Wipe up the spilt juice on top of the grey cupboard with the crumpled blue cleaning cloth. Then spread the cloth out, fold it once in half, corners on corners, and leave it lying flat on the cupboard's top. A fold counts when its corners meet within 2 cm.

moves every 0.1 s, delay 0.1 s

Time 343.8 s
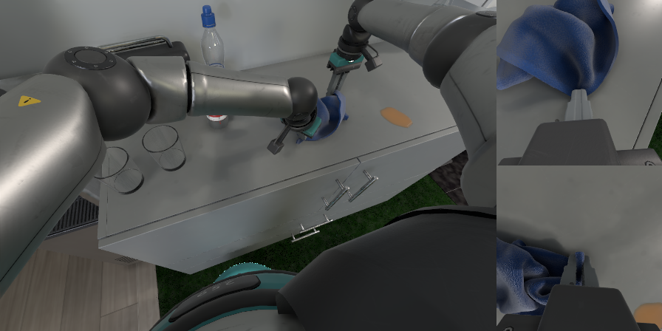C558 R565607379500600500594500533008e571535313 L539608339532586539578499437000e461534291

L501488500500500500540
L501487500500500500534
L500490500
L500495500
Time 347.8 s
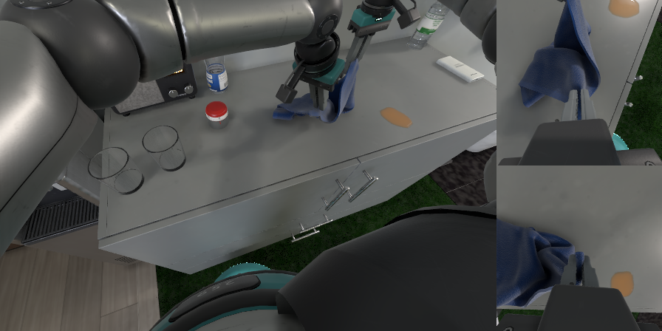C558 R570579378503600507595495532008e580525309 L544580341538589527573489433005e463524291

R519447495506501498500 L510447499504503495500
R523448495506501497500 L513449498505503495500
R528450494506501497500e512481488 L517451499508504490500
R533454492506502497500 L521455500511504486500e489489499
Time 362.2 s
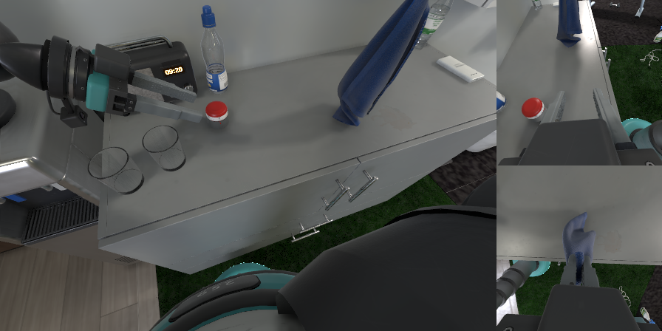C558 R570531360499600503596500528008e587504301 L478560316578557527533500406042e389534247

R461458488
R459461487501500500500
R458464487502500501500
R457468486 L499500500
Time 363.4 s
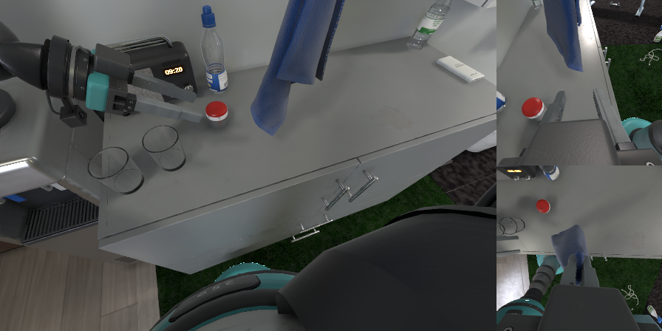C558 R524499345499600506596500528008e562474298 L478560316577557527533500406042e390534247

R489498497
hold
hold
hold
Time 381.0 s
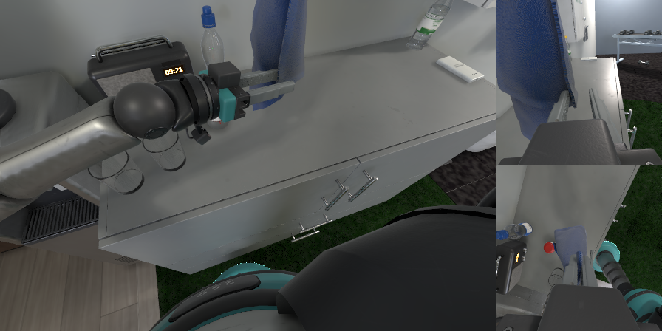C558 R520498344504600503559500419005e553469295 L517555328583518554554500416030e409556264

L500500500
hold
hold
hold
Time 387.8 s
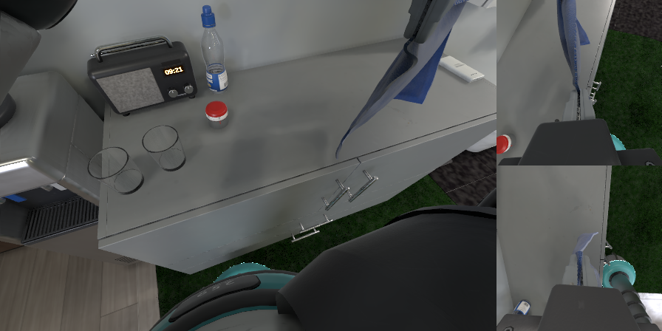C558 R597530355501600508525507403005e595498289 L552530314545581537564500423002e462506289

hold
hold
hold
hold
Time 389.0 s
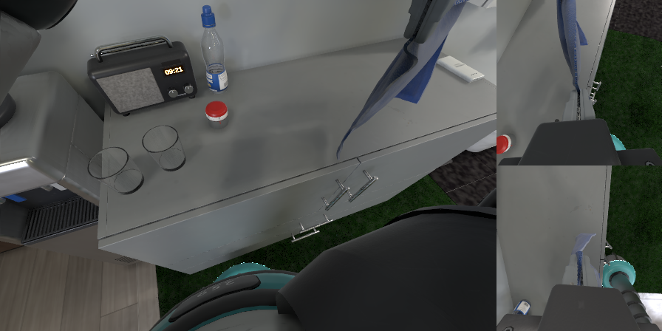C558 R597530355501600508525507403005e595498289 L552530314545581537564500423002e462506289

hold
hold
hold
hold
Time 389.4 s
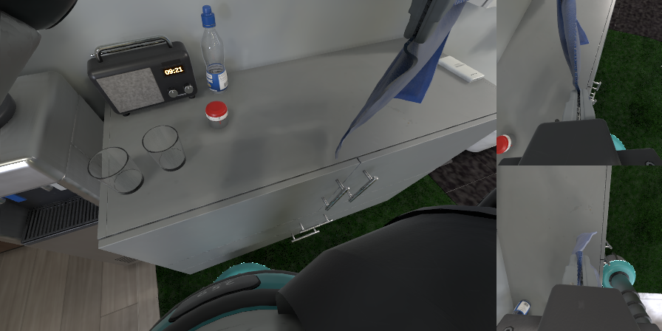C558 R597530355501600508525507403005e595498289 L552530314545581537564500423002e462506289

R495510506500497497500 L494505506499499501500
R489521512500493495500 L488509513498499502500
R485529516499491493500 L484513518498499502500
R484531518499490492500 L483514519499499502500
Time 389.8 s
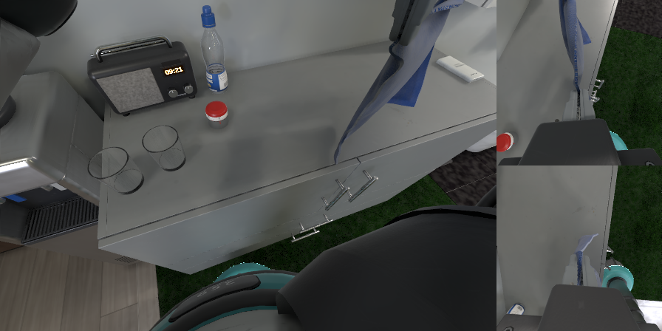C558 R594536358506600508531505405005e595499290 L548533317543582536565500424002e460507289

R482531519500489492500 L483515519499499502500
R481531520501488492500 L483516519498499502500
R480532522501489494500e490511515 L481521521498499503500
R479533523501490496500 L479525523498499503500
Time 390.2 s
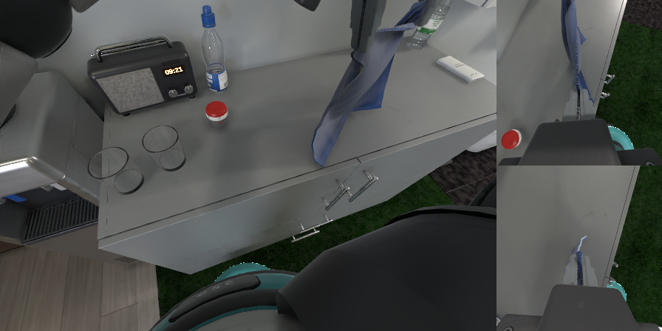C558 R586550366517598509547500411005e591501295 L541540326540585535566500425002e456511290

R478533524501491497500 L477528525498499503500
R477531524502492498500 L476531525498499503500
R477531525502492499500 L476533525498499502500
R477532526502491499500 L476534525497499502500
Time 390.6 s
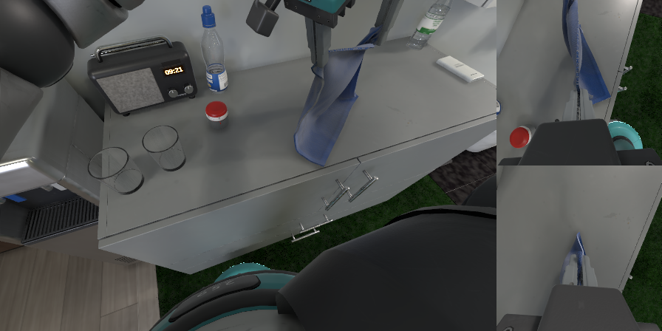C558 R577564377520597513557500418005e584505303 L531553336536587533566500425002e451518291

R476532526502491499500 L476535525497500503500
R476531526502492499500 L476535525498500503500
R476529526502493499500 L477534524499500503500
R476528525502493499500 L477533524499499502500
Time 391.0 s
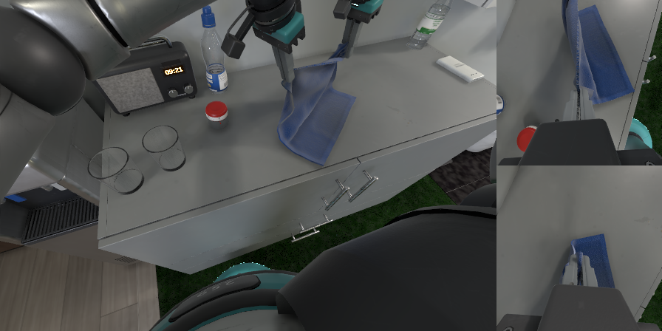C558 R568576387520597517565500424005e573511312 L522567346533590529566500425002e448526291

R477527524503495500500 L478531523499499502500
R479526523504496500500 L478530523
R479524522505496499500 L479530523499500501500
R479524522507496499500 L478530523
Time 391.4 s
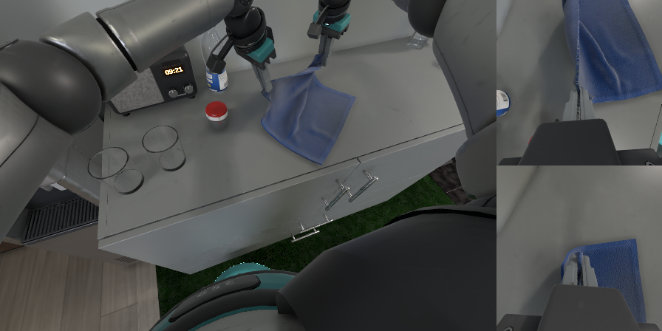C558 R557589399519595524571503430005e558521319 L511582358530591528567501426002e448532290

R479523524511495499500 L478529523501499501500
R480522524513494499500 L479529523
R481520522513494499500 L481526521502499501500
R483518520512495499500 L483523518503499500500
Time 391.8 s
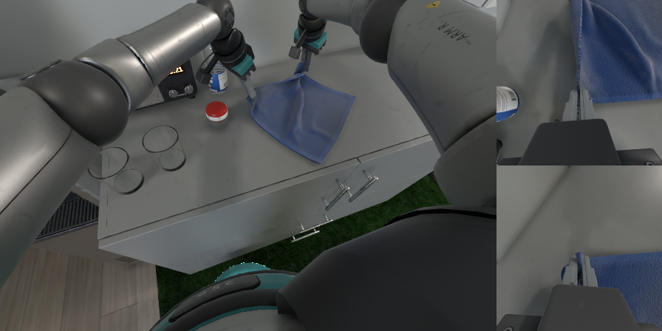C558 R548598409519590540576512437005e548530320 L502595368530591528567501426002e454537290

R485515517511495500500 L484519516505498500500
R487513515511496500500 L486516515507498499500
R489511514511496500500 L487514514508498499500
R489510512510495500500 L489513512507498499500
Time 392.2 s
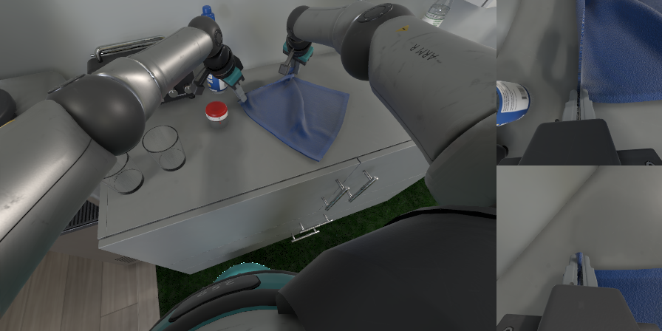C558 R542604415517583554580520443005e544536320 L496603374530589535568506427002e457540289

R493507507 L493508507
R498503502502499500500
hold
hold
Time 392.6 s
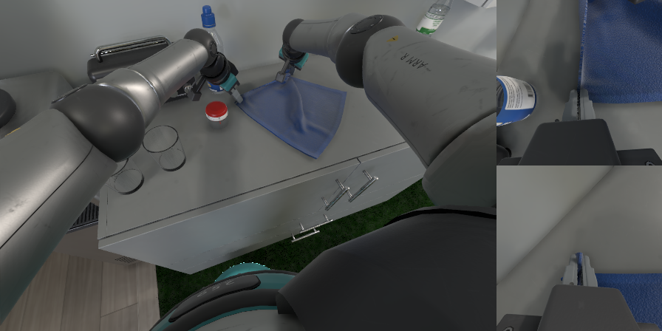C558 R539607419514578561582525449005e543539319 L493606377530586540570509429002e456543289

hold
hold
hold
R500500501500499500538 L500499501501500500540
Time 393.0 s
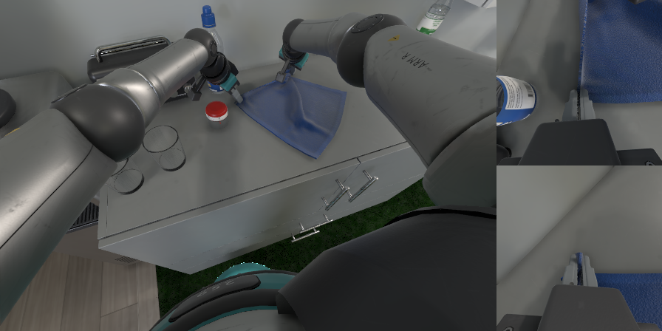C558 R539607418514578561582525449005e543538319 L493606377530586540570509429002e456543289

R500499501
R500498501e501494500 L500498500500500500500
R502496500e504492501 L501495500e498496500
R501486500e511487501 L501485500e492491502
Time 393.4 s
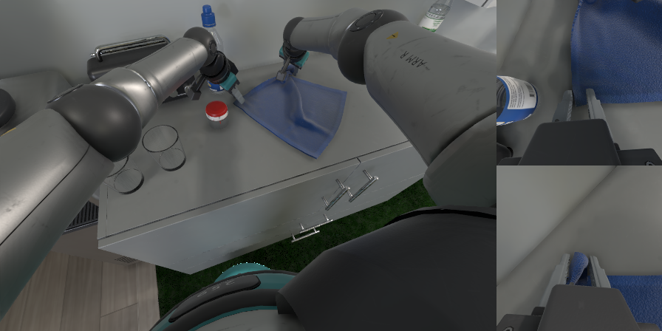C558 R540606419514578561583525449034e543537319 L493605377530586541569510429025e455543289

R501475500500501501500 L501475499
R505471497497504501500 L505473494499498500500
R510473493494507500500 L512474489499497500500
R518480486492509500500 L523482479499496500500
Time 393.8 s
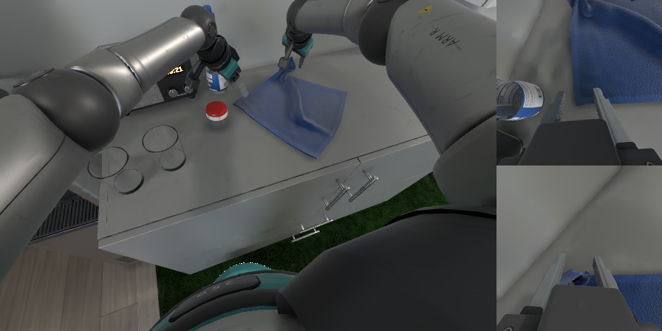C558 R540597418515579560581525447043e548530320 L494597376529586541570509430042e450539290

R526488480491510500500 L532490470499495501500
R530493477491510501500 L538495464499495501500
R530495477492509501500 L540496463499496500500
R529496477492508500500 L539498462499496500500e506497501
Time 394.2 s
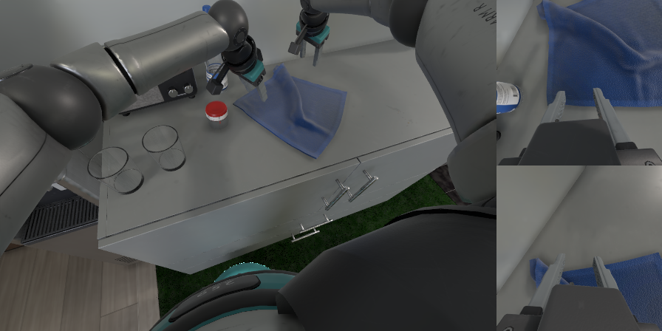C558 R552591409523587545571517432043e554524319 L509591362525587542575510435042e446538289

R527498476492509500500 L538499461499496500500
R525501477492509500500 L534501462499493499500
R522503478493508501500 L531504464499490497500
R519506480495508501500 L528508466499489496500
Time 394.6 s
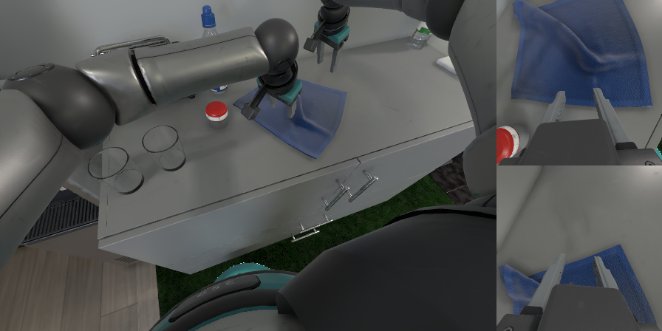C558 R563591398527591531562508422043e563521317 L524591345522587543581508442042e449538290

R519510480495508500500e511498495 L527512466499488496500
R517514481495508500500 L525515467499488496500
R515514483496507501500 L522517468499489497500
R512514485496505500500 L518515474500491497500
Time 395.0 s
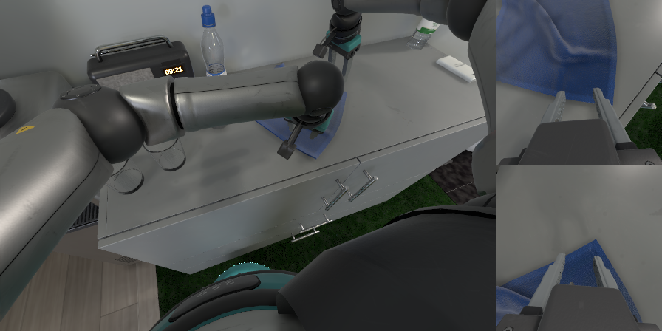C558 R570595391529593522553504415043e568520315 L534595332520587546589503455042e457543289

R508510489497504500500 L513511481500493498500
R504505494 L506506490
hold
hold
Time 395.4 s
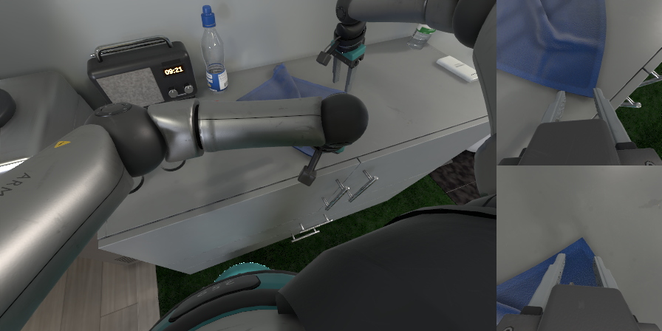C558 R574599386530594516548500412043e571522314 L540600324518586547593501464042e462548287

R499500501 L500500501500500499500
hold
hold
R503505502 L503504509e505496501
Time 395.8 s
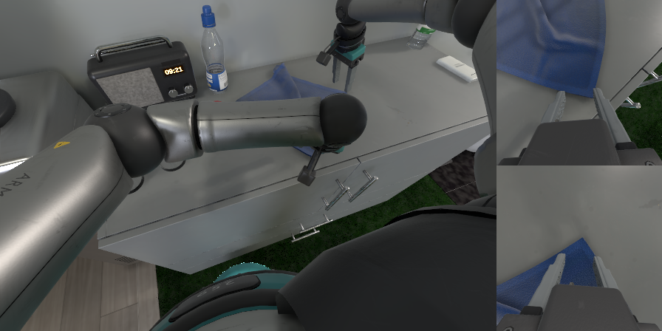C558 R574599386530594516548500412043e571522314 L540600324518586547593500464042e462548287

R505511504 L506508517499500501500
R505517505 L506512517
R504519503500501500500 L504516511
R502518501 L502517505
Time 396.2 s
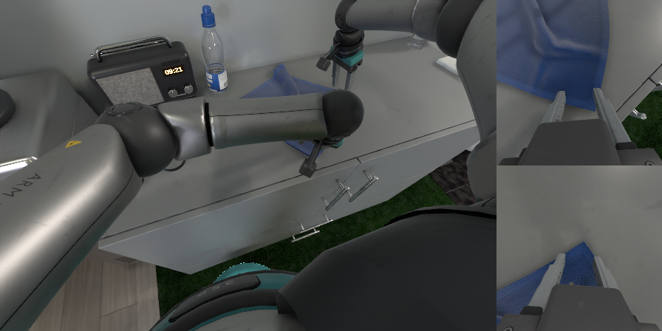C558 R576605387530594516548500412043e569525315 L542604330517587546593500464042e466547287

R501515500 L501515502
R500509500 L500508500
hold
hold
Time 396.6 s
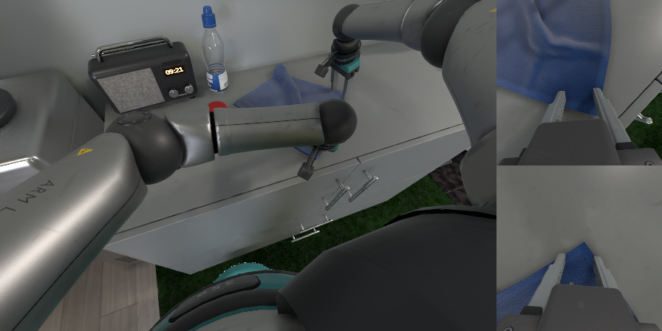C558 R577608388530594517547501412043e567529316 L543608331518586547593500464042e467550286

R500505500 L500503500
R500503500499500500490 L500502500499499501490
R499503499499500500490 L499502501499499501490
R498503499499499500490 L499503502499500500490
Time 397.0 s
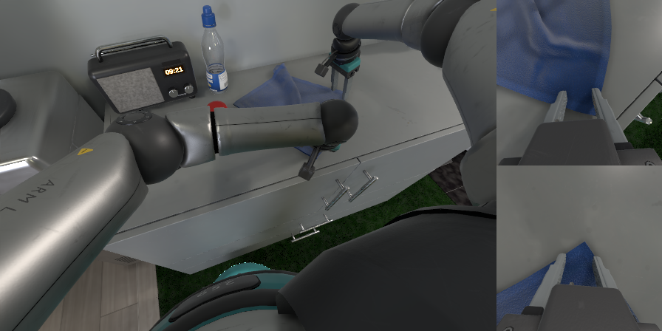C558 R576608388530594517547501412036e567529316 L543608331518586547594500465034e467550286

R499503499499499500490 L498502502499500500490
R499503499499500500490 L498502502499500500490
R500503499500500500490 L499502501500500501490
R501503499500500500490 L500502499500500501491
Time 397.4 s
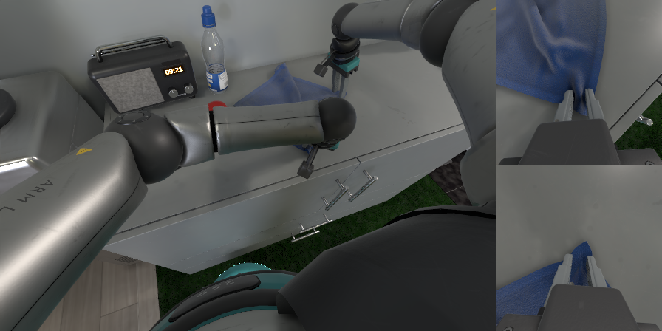C558 R576608388530594516547500412017e567529316 L543608331518587547593500464014e467550286

R502502499499500500493 L500502498499500500494
R503502500499500500494 L499502498499500500495
L499502498
R503503500500500499495 L500502497
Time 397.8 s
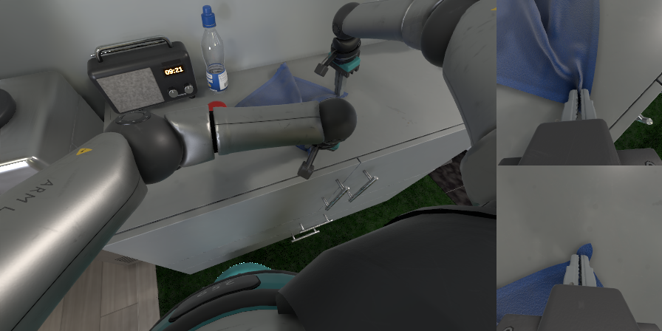C558 R576608388530594516547500412002e567529316 L543608331518587547593500464005e467550286

hold
hold
hold
R501497500500500500540
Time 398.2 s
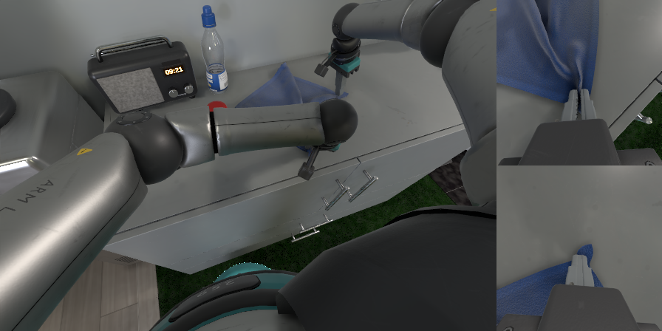C558 R576608388530594517547500412000e567529316 L543608331518587547593500464005e467550286

R500492500500500500540
R499488500500500500540
R499487500500500500535
R500490500
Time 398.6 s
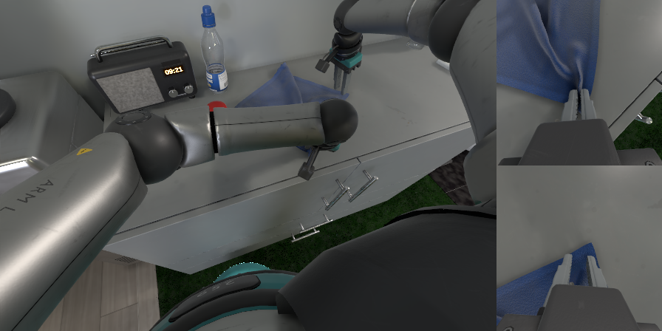C558 R576605388530594517547500412022e568527316 L543608330518587547593500464005e467550286

R500494501
R500497501
R500498500
hold
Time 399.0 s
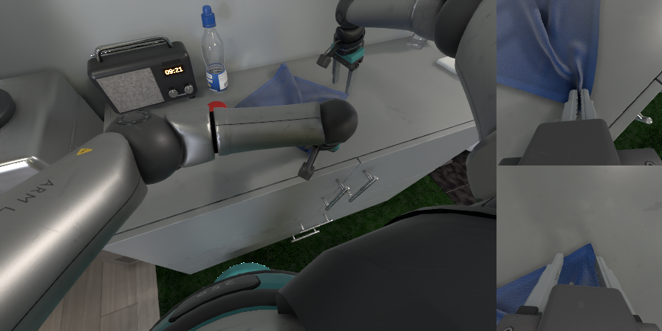C558 R576602388530594516547500412048e568525315 L543608330518587547593500464005e467550286

hold
hold
hold
hold
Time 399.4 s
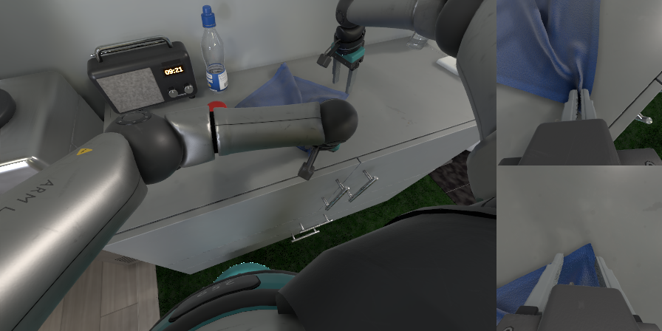C558 R576602388530594516547500412048e569525315 L543608330518587547593500464005e467550286

R501501500
hold
hold
hold
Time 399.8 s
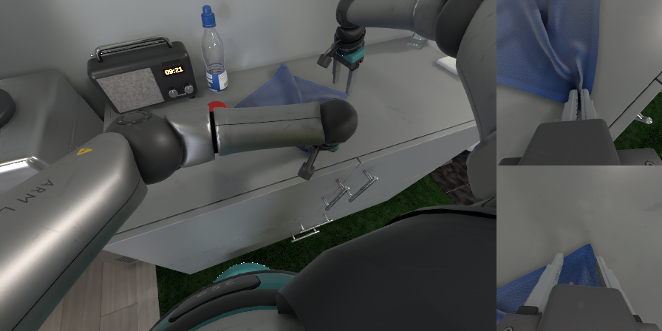C558 R576602388530594516547500412048e569525315 L543608330518587547593500464005e467550286

R500508501
R500515501e492507504
R500516501
R500513500
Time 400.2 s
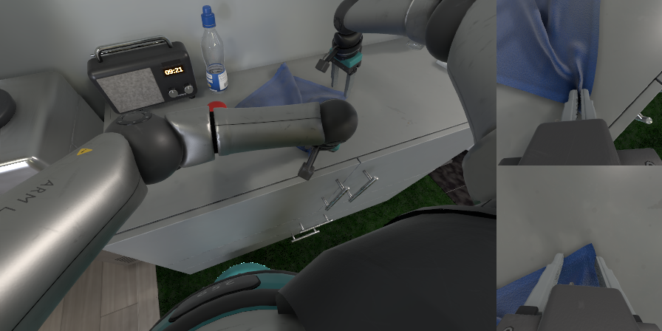C558 R576605388530594516547500412048e567527316 L543608330518587547593500464005e467550286

R500508500
R500503500
hold
hold
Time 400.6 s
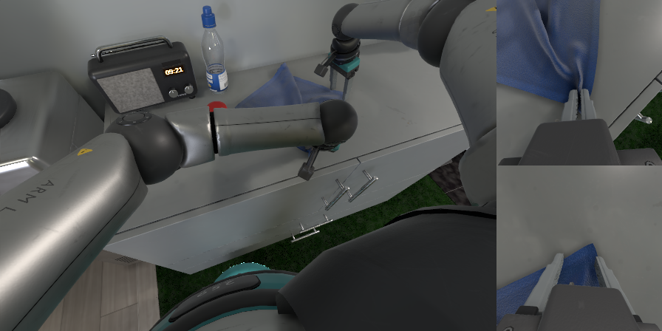C558 R576608388530594517547501412048e566529316 L543608330518587547593500464005e467550286

R499503500499500500490
R499503500499500500490
R498503499499500500490
R499503498500500500490
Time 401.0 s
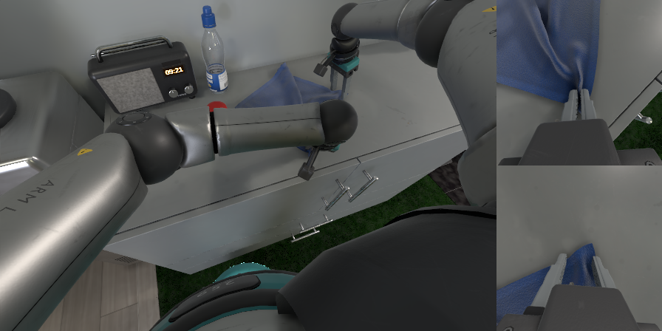C558 R576608389530594516547500412038e565529316 L543608330518587547593500464005e467550286

R500502499500500500490
R501502499499500500490
R502502500499500500490
R502502500499500500490
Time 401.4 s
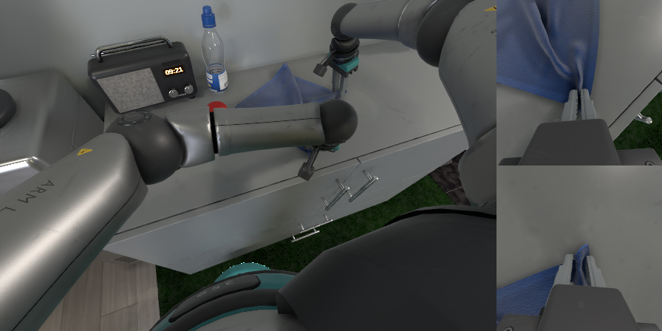C558 R576608388530594516547500412018e566529316 L543608330518587547593500464005e467550286

R502502500500500500491
R501502500500500500495
hold
hold
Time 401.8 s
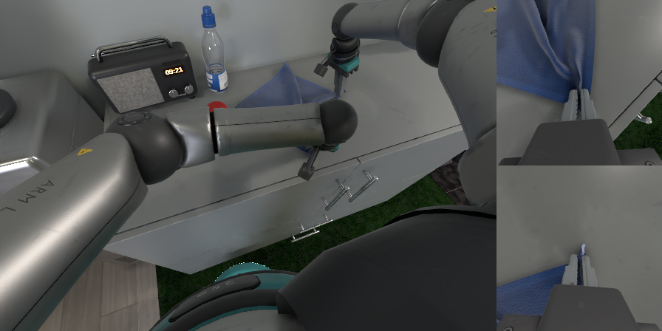C558 R576608388530594516547500412005e566529316 L543608330518587547593500464005e467550286

R501500500500500501500 L499500499
R501491499499501503500 L500491499497501498500
R501478498498502506490 L500479499494503496500
R502465497496503509500 L501466499491505494500
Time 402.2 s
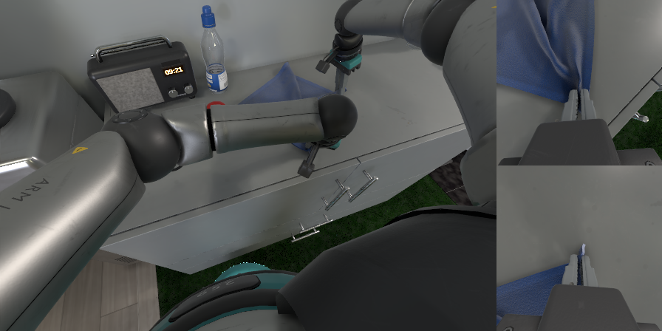C558 R576605388527595515546500411004e566528316 L543605330520587544593497463005e466549286

R503457495495504511500 L502458498489506493500
R504453493495504512500 L502453497489507494500e493476508
R504452492495504513500 L503451495489506496500e499476506
R506451490495503512500 L503451495491505497500e504476505
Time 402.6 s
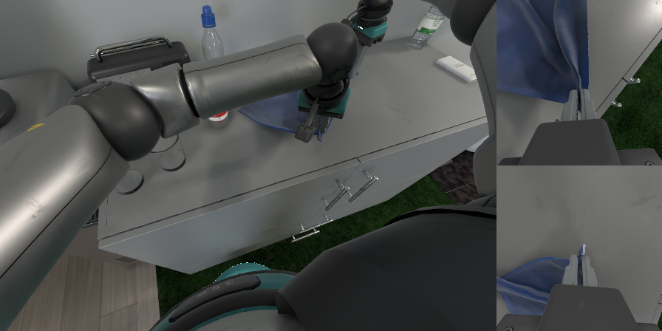C558 R577587386512599507542502409004e570521315 L543587329531591528588483456004e462542289

R506451489496503509500 L503452495493505498500e506475504
R507448488497503505500 L502450494496504499500e505473503
R509447486497502502500 L503449492499503500500
R511447483498502500500 L504449490501503500500
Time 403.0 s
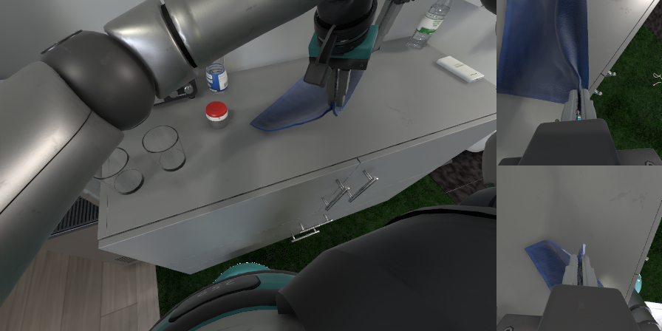C558 R581564381500600502538502408004e570513314 L545565327535592518585477452004e464531291

R513448481499503500500 L504449488501503500500e502462499
R516451478499503500500 L506449484501503500500e502451497
R518455475499503500500 L506452482501503501500e503453493
R520465472499503500500 L507464481e503465492
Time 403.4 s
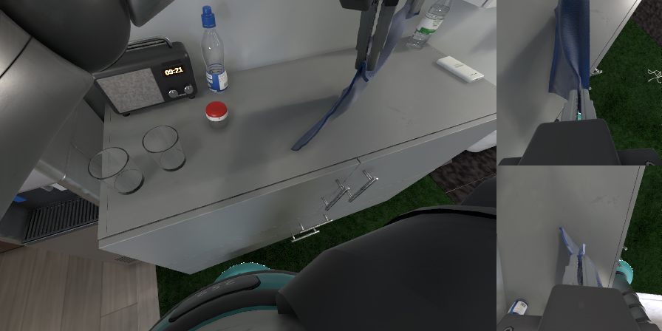C558 R586545374500600501535501407004e574502309 L546545322535592518583479449004e466514290

R521475470500503500500e530489474 L507476481500503500500e503478495
R522483470503503500500 L507485482500503500500e501484495
R521489471506502501500 L507491483500503500500e501485495
R517494476507502501500 L506494486e500489496
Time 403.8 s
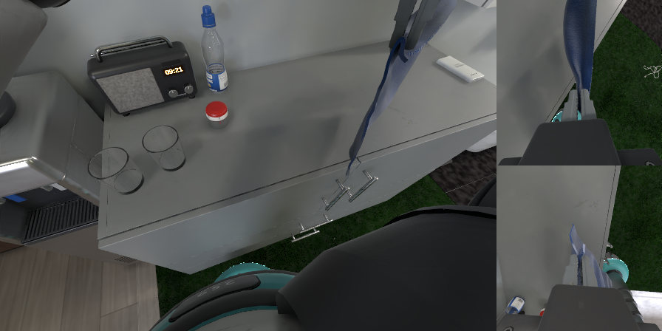C558 R595533359499600503532503405004e588498298 L549533313535592517581480445004e467502287

R511497483506501501500 L504496490499502499500
R505499492504501501500
L500500499
R500500500500500500500
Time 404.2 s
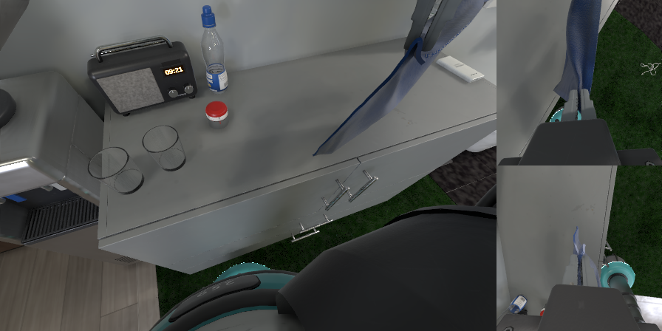C558 R599532353498599511530511405004e599503287 L551531309536592516580479444004e467499286

hold
hold
hold
hold
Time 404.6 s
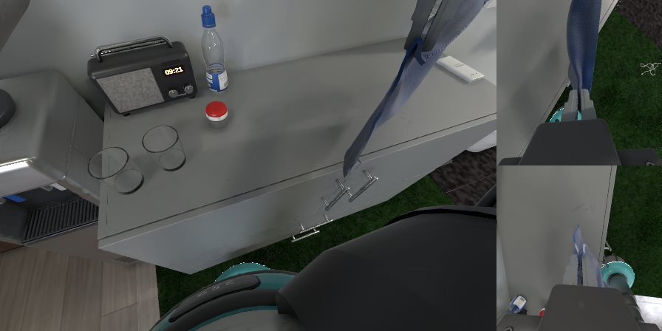C558 R599532353498599511531511405004e599503287 L551531309536592516580479444004e467499286

hold
hold
hold
hold
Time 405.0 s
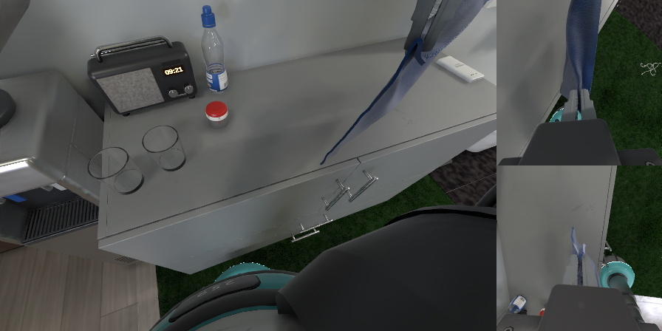C558 R599532353498599511531511405004e599503287 L551531309536592516580479444004e467499286

hold
hold
hold
R493506509499500500500 L492506508500500502500
